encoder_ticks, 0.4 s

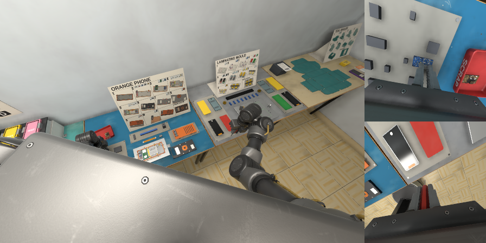R joints 26 -10 21 76 -68 -109 -150, 532 -211 141, 0 0 -100, 36 -93 0, 16. L joints 0 5 66 83 -28 -87 -89, 238 578 17, 0 0 -100, 78 63 0, 9. Torso joints 945. Base. Camera 116 17 841, 50 13 -86, 26 -97 0
2344,1932,2293,2915,1277,803,339,16,2051,2099,2799,2992,1734,1063,1031,9,945,0,0,2048

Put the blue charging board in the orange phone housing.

2344,1932,2293,2914,1277,803,338,0,2071,2082,2834,3051,1714,1005,1016,7,945,0,0,2048
